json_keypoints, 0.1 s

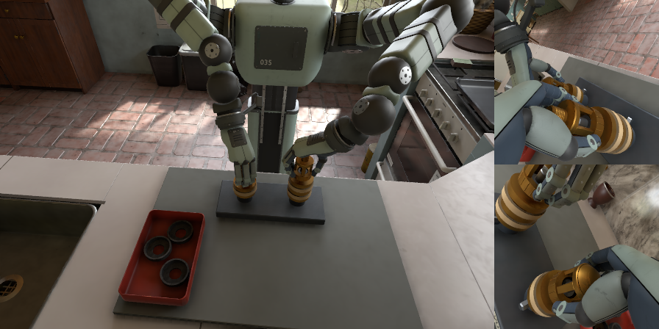R 501 -70 112, 0 0 -100, 91 42 0, 34, tips 12 17 104, 18 65 105, 3 63 105, -11 58 102. L 502 65 139, 0 0 -100, 25 97 0, 34, tips 13 -19 104, 18 -66 105, 3 -65 105, -10 -60 102. Base. Camera 994 -29 610, -73 -5 -69, -8 100 1
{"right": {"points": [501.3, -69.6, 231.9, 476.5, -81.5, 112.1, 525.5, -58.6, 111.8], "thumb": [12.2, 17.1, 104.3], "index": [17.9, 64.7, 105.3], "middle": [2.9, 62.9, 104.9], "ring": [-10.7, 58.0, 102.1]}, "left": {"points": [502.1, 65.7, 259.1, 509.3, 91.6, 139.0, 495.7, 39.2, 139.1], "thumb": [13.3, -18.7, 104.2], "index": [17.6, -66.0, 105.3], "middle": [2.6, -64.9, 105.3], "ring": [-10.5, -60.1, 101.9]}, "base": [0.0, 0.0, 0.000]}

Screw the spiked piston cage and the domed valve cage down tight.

{"right": {"points": [501.9, -68.0, 231.4, 481.9, -68.5, 111.4, 521.4, -70.2, 111.3], "thumb": [15.2, 32.1, 101.3], "index": [17.1, 54.4, 103.5], "middle": [3.2, 58.2, 103.8], "ring": [-10.7, 58.0, 102.2]}, "left": {"points": [503.2, 66.6, 258.6, 516.3, 80.8, 138.5, 490.2, 51.5, 138.6], "thumb": [12.3, -31.7, 101.3], "index": [17.6, -57.0, 104.3], "middle": [3.6, -58.9, 104.3], "ring": [-10.5, -60.0, 101.9]}, "base": [0.0, 0.1, 0.000]}
